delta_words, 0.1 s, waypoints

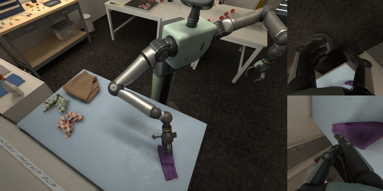R 160 902 224, 9 70 -71, -9 71 70, 0, tips 0 20 141, 23 9 155, 0 33 158, -23 9 156. L 830 739 732, 0 100 0, 27 0 -96, 43, tips 0 31 145, 23 -30 146, 0 -30 147, -23 -30 147. Base. Camera 1824, 0 80 60, 100 0 0

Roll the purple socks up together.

R left 2 down 4 away 4 tipaway 8 cw 2 tipleft 1t500514488i500500500m500481499r500501500 L right 0 open 1t500501499i500500500m500500499r500500499 B500500500
